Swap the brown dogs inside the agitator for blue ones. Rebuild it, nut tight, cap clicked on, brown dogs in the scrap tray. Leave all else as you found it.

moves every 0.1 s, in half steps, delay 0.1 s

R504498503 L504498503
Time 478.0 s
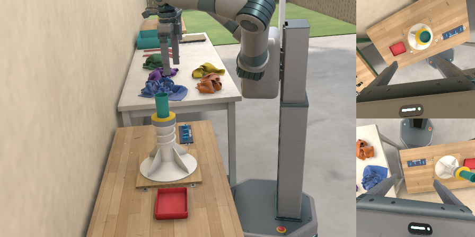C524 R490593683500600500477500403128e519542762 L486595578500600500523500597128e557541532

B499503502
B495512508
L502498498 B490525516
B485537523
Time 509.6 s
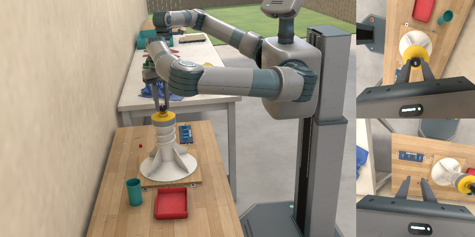C524 R476629668500600500503500400036e521576738 L472643597500600500408500460032e500585517

L502498498500402500500e504486501
L502498498500370500500
L502498498500358500500e506476501
L502498498500354502500
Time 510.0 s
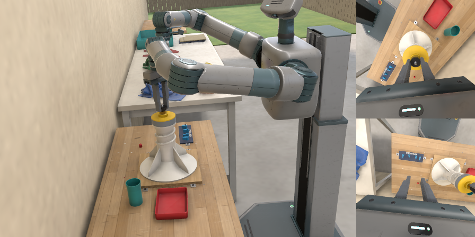C524 R476629668500600500503500400036e521576738 L472643597500600500444500417032e500582517

L502498498500354502500e508470503
L502498498500354502500
L502498498500354502500e507470507
L502496498500352500500
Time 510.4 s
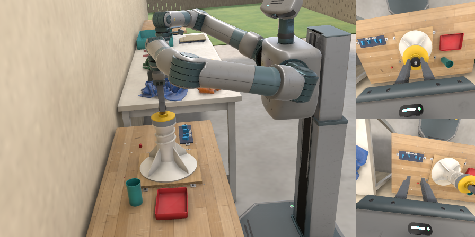C524 R476629668500600500503500400036e521576738 L472643597500600500526500404032e502577517

L502496498500352500500e509466507
L502496498500354500500
L502496498500354500500e510464512
L502496498498354500500
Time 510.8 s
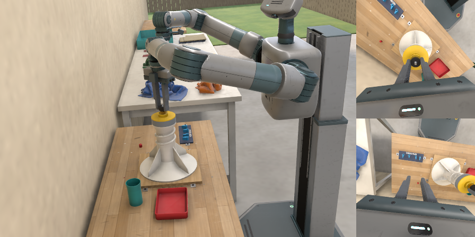C524 R476629668500600500503500400036e521576738 L472643597500600500591500458032e504571518

L502496498498352500500e510464514
L502496498498354500500
L502496498500354500500e512460514
L502494498500354500500
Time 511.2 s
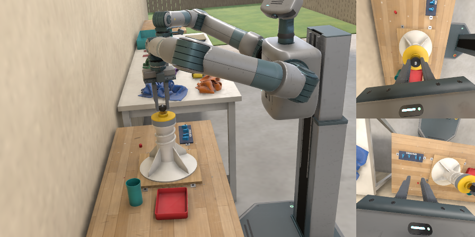C524 R476629668500600500503500400036e521576738 L472643597500600500591500542032e506565520

L502494498500352500500e516458518
L502494498500352500500
L502494498500354500500e517456523
L502494498500354500500
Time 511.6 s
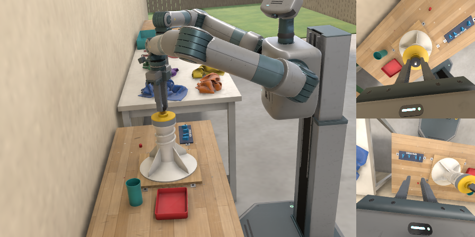C524 R476629668500600500503500400036e521576738 L472643597500600500527500596032e509558522

L502494498500354500500e520454529
L502494498500354500500
L502494498500354500500e523452536
L502494498500352500500
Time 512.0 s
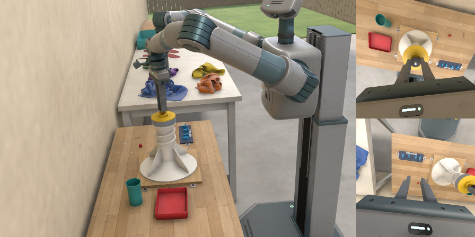C524 R476629668500600500503500400036e521576738 L472643597500600500454500589032e512551525

L502494498498352500500e526450544
L502492498498354500500
L502492498498358500500e529452553
L502492498498370500500e527456552
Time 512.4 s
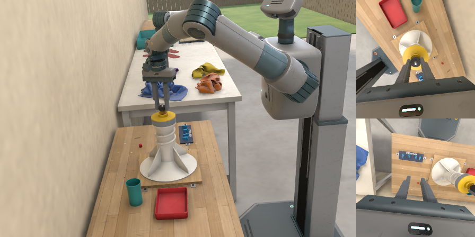C524 R476629668500600500503500400036e521576738 L472643597500600501401500511032e518541534

L504492499498384500500e530456561
L504492499498404500500e541446585
L502492498500438500500e534458573
Le520478547
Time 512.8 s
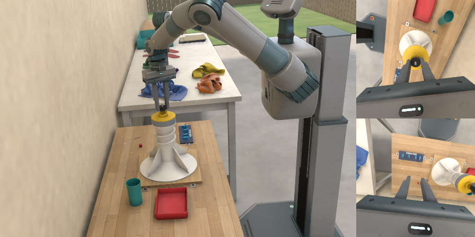C524 R476629668500600500503500400036e521576738 L472643597500600501415500448032e525532545

L502492498500490500500
hold
hold
L502492498500500500514
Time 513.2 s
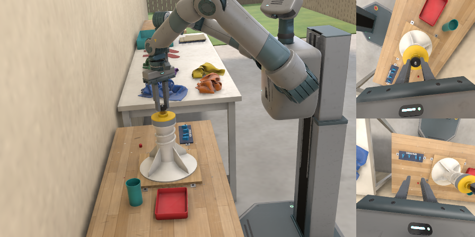C524 R476629668500600500503500400036e521576738 L472643597500600500419500441032e526531548

hold
hold
hold
L503502496500502500500
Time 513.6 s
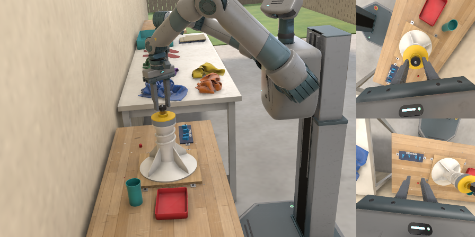C524 R476629668500600500503500400036e521576738 L472642597500600500420500441046e526530548

L504502499500536500500e470532457
L504500499500582500500e450558422
L503498496500620500500
L499500494500638500500e445578418
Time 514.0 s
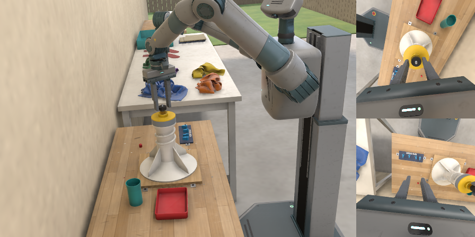C524 R476629668500600500503500400036e521576738 L472642598500600500406500465046e521537538

L501498496500644500500
L502498500500646500500
L502498498500646500500
L502500498500646500500
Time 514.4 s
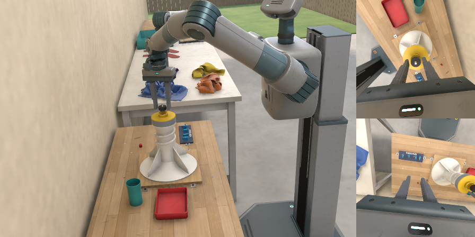C524 R476629668500600500503500400036e521576738 L472642597500600500407500538046e515546529

L502500498500646498500e470560470
L502500498500646498500
L502500498500646500500e476550481
L502500498500646500500
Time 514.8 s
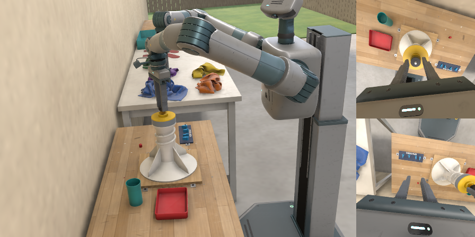C524 R476629668500600500503500400036e521576738 L472643597500600500479500598046e509558522

L502498498500646500500e480544487
L502498498500646500500
L502500498500646500500e483542492
L502500498500646500500
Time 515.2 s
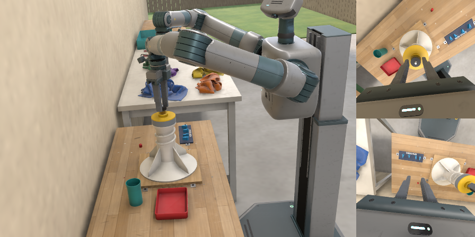C524 R476629668500600500503500400036e521576738 L472643597500600500561500579046e506565520

L502500498500646500500e485540494
L502500498500646500500
L502498498500646500500e486536496
L502500498500646500500
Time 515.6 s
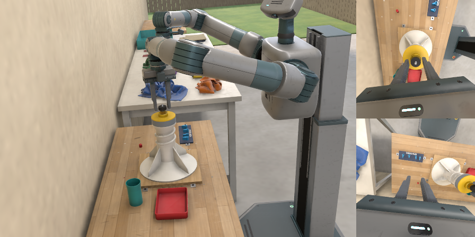C524 R476629668500600500503500400036e521576738 L472643597500600500600500505046e504572518

L502498498500646500500
L502500498500646500500e488536498
L502500498500642500500e494518499
L502498498500636500500
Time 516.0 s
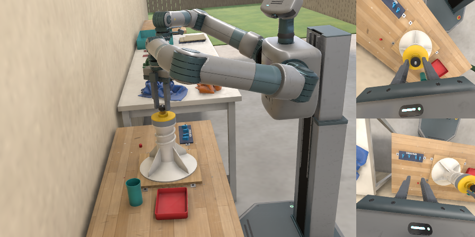C524 R476629668500600500503500400036e521576738 L472643597500600500569500427046e502577517

L502498500500634500500e494518501
L502500500500638500500
L502500498500642500500e492528501
L502500498500644500500
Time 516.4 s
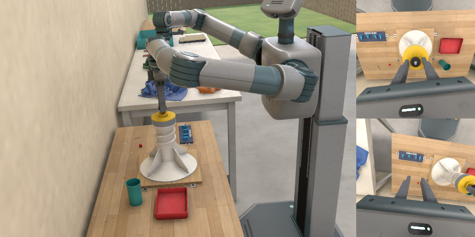C524 R476629668500600500503500400036e521576738 L472643597500600500495500400046e501580517

L502498498500646500500e492530499
L504498499500646500500
L504498499500624500500e494522501
L502500498500580500500
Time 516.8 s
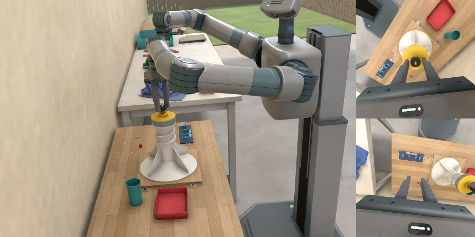C524 R476629668500600500503500400036e521576738 L472643597500600500421500439046e500585517

hold
hold
hold
hold
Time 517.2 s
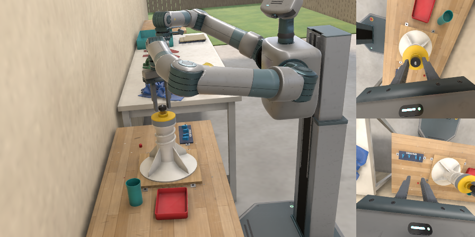C524 R476629668500600500503500400036e521576738 L472643597500600500408500460046e500585517

L502498498500500500460
L502498498500500500460
L502498498500500500460
L502498498500500500490
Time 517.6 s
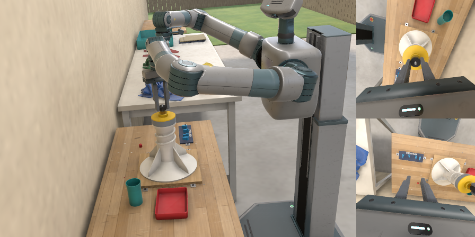C524 R476629668500600500503500400036e521576738 L472643597500600500408500460033e500585517

L502498498500494500490
L502498498500456500490
L502498498500410500500e504486501
L502498498500374500500
L502496498500358500500e506476501
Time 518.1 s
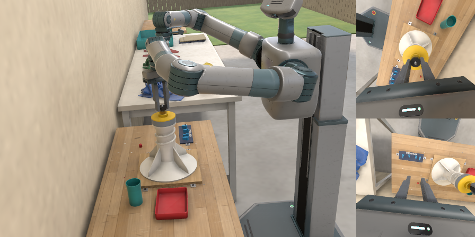C524 R476629668500600500503500400036e521576738 L472643597500600500425500434032e500583517

L502496498500354500500
L502496498500354500500e508472501
L502496498500354500500
L502496498500354502500e510468503
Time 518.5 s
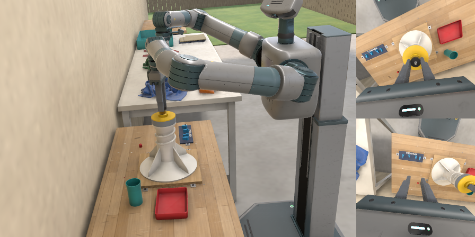C524 R476629668500600500503500400036e521576738 L472643597500600500501500400032e501579517

L502496498500354502500
L502496498500354502500e509468505
L502496498500352500500
L502496498500352500500e511462510
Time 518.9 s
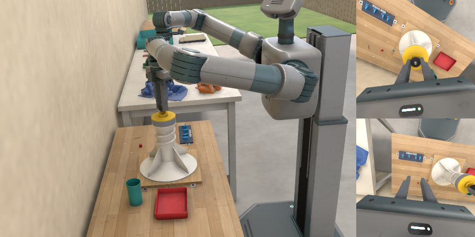C524 R476629668500600500503500400036e521576738 L472643597500600500577500436032e503573518

L502494498500354502500
L502494498500354502500
L502494498500354500500e510464514
L502494498498352500500
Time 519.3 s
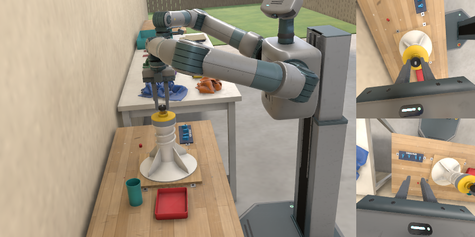C524 R476629668500600500503500400036e521576738 L472643597500600500600500506032e505569519

L502494498498352500500e514458518
L502494498498354500500
L502494498498354500500e517456521
L502494498498354500500
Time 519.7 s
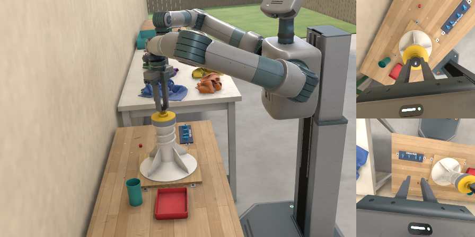C524 R476629668500600500503500400036e521576738 L472643597500600500560500580032e507562521

L502492498498352500500e518454527
L502492498498354500500e520454527
L502492498498354502500e522452531
L502492498498354502500e523452536
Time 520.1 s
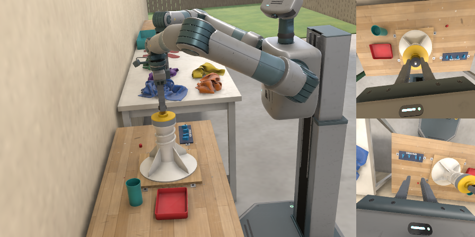C524 R476629668500600500503500400036e521576738 L472643597501600501477500597032e511554524

L502492498498352500500e525450540
L502492498498352500500e526450544
L502492498498354500500e528450548
L502492498498356500500e527452550
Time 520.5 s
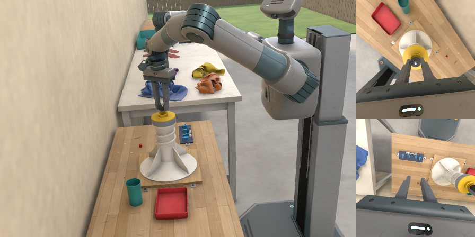C524 R476629668500600500503500400036e521576738 L472643597500600501407500536032e517543531

L503492496498368500500e525458550
L502492498498382500500e525460552
L504492499498398500500e539448580
L503492496500430500500e536454576
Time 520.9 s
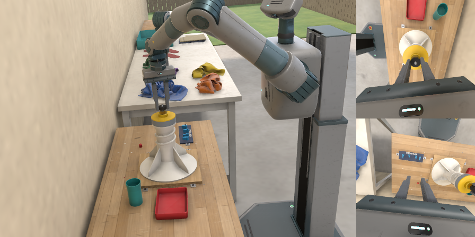C524 R476629668500600500503500400036e521576738 L472643597500600501408500461032e522535541

hold
hold
hold
L503492496500500500500
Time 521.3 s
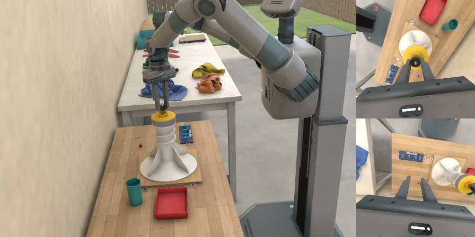C524 R476629668500600500503500400036e521575738 L472643597500600501419500441032e526531547

hold
L502492498500500500513
hold
hold
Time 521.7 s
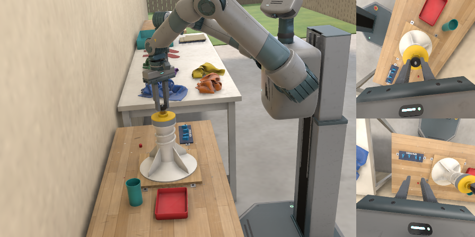C524 R476629668500600500503500400036e521575738 L472643597500600500419500441034e526531547

L505498497
L504500499500526498500e478526473
L504500499500572500500e455554431
L503500496500614500500
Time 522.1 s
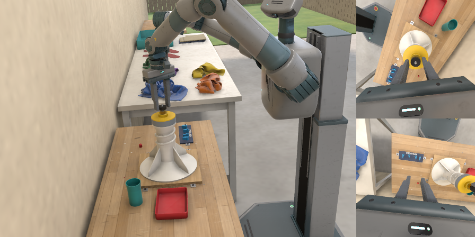C524 R476629668500600500503500400036e521576738 L472642598500600500415500447045e524533543

L501500496500636500500
L501500496500644500500e448582428
L502498500500646500500
L502498498500646500500
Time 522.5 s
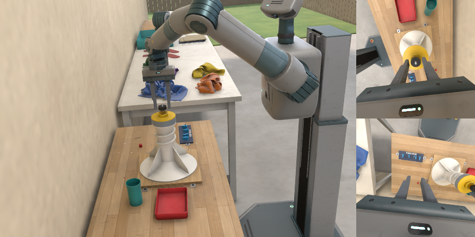C524 R476629668500600500503500400036e521576738 L472642597500600500403500524045e515546529

L500498498500644500500e467560465
L503500496500644500500
L502500498500646500500e475550478
L502500498500646498500
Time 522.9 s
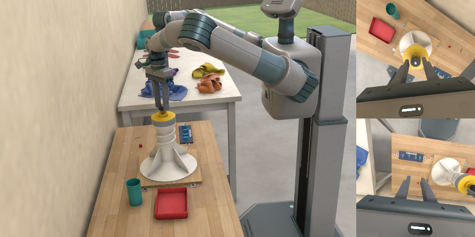C524 R476629668500600500503500400036e521576738 L472642597500600500454500589045e510555523

L502500498500646498500e478548485
L502500498500646500500
L502500498500646500500
L502500498500646500500e481546489
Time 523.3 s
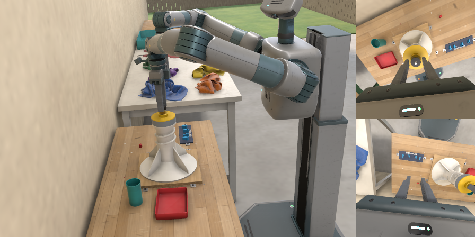C524 R476629668500600500503500400036e521576738 L472642597500600500538500592045e507563520

L502498498500646500500
L502498498500646500500e485540492
L502500498500646500500
L502500498500646500500e486536496
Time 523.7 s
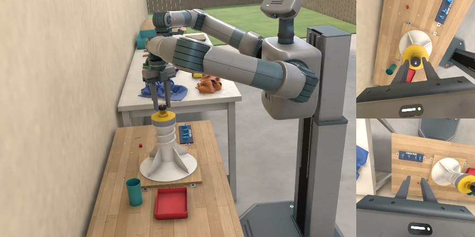C524 R476629668500600500503500400036e521576738 L472642597500600500595500531045e504570518

L502500498500646500500
L502498498500648500500e488534498
L502498498500648500500
L502500498500644500500e492522501
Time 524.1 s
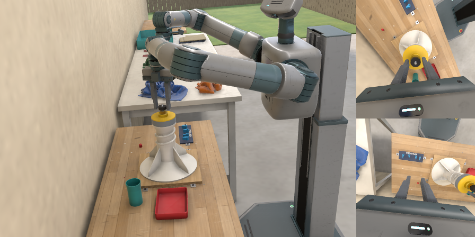C524 R476629668500600500503500400036e521576738 L472642597500600500585500447045e502576518

L502500498500636500500
L502498500500632500500e494518501
L504500499500636500500
L502498498500642500500e492526501
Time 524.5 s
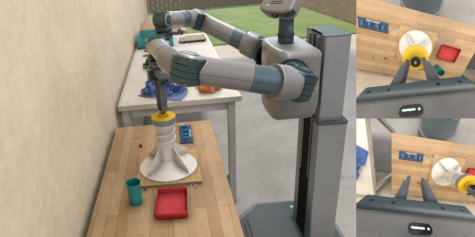C524 R476629668500600500503500400036e521576738 L472643597500600500529500404045e502578517

L502500498500644500500
L502500498500646500500e492528503
L504500499500646500500
L502498498500632498500e494524501
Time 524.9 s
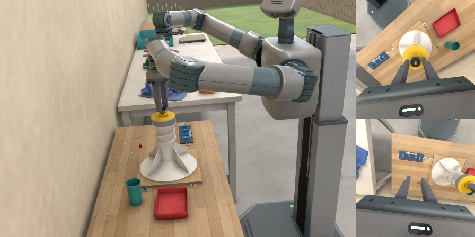C524 R476629668500600500503500400036e521576738 L472643597500600500439500421045e500584517

L502498498500588500500
L502498498500544500500
hold
hold
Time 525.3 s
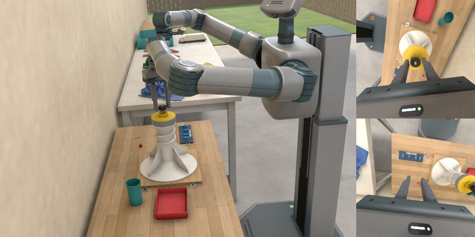C524 R476629668500600500503500400036e521575738 L472643597500600500409500459045e500585517

hold
L502498498500500500460
L502498498500500500460
L502498498500500500460
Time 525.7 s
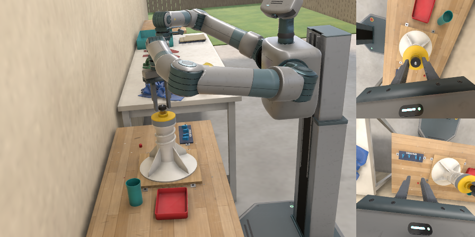C524 R476629668500600500503500400036e521576738 L472643597500600500408500460040e500585517

hold
L502498498502498500500
L502498500502466500500
L502498500500418500500e501490504
L502498500500378500500
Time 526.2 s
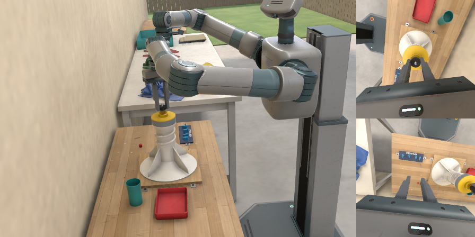C524 R476629668500600500503500400036e521576738 L472643597500600500413500451032e500585517

L502496500500360500500e506476501
L502496498500356500500
L502496498500354502500e508470501
L502496498500354502500
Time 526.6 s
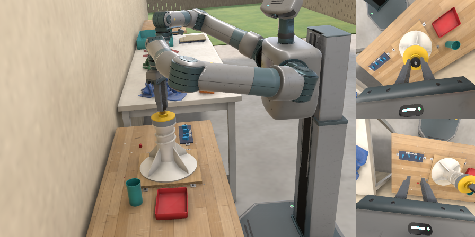C524 R476629668500600500503500400036e521575738 L472643597500600500475500403032e501580517

L500496498500354502500e510468503
L500496498500354502500
L500496498500352502500e509466507
L500496498500352502500
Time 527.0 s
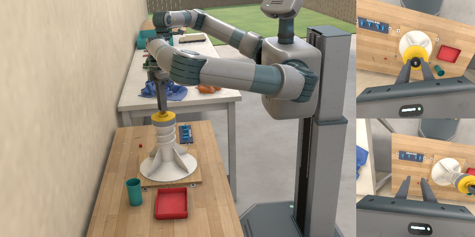C524 R476629668500600500503500400036e521576738 L472643597500600500558500418032e503575518

L502496498500352502500e511464510
L502494498498354500500
L502494498498354500500e512460514
L503494496498354500500
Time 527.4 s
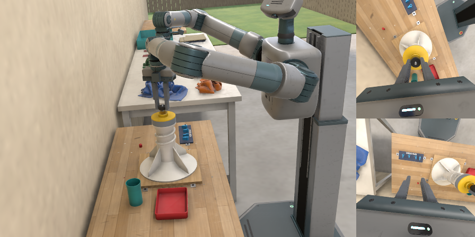C524 R476629668500600500503500400036e521576738 L472643597500600500598500481032e504571518

L503494496498354500500
L503494496498354500500e514460516
L503494496500352500500
L502494498500352500500e517454521
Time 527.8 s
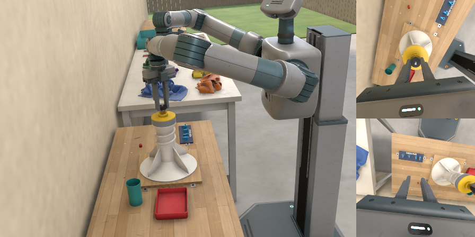C524 R476629668500600500503500400036e521576738 L472643597500600500571500570032e507562521

L504494499500352500500
L504494499500354500500e517456525
L504492499500354500500
L504492499500354500500e520454529
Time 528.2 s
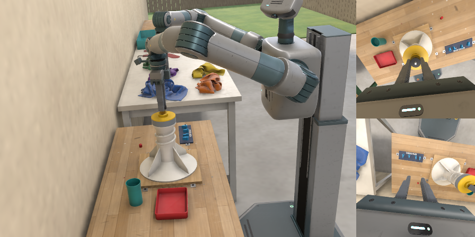C524 R476629668500600500503500400036e521575738 L472643597500600500492500600032e511554524

L504492499500354500500e522454533
L504492499500354500500e525452536
L504492499500354500500e527452540
L504492499500354500500e526452544
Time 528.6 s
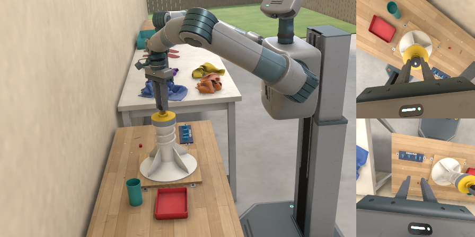C524 R476629668500600500503500400036e521576738 L472643597500600500419500559032e515546529

L504492499500354500500e528452548
L502492498500364502500
L502494498500380502500
L504498499500396500500e536452574
